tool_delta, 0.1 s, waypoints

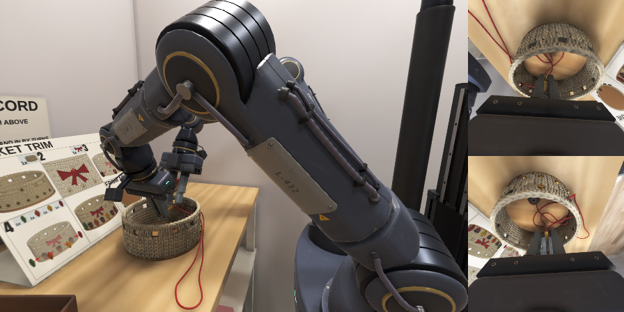R -160 236 593, -16 91 -39, 92 -1 -39, 21. L -179 255 548, 17 91 39, -92 0 39, 7. Base. Camera 347, 0 20 98, 100 -1 0

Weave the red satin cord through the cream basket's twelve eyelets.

R501500502500500500500 L501500500500500501493 B500500500
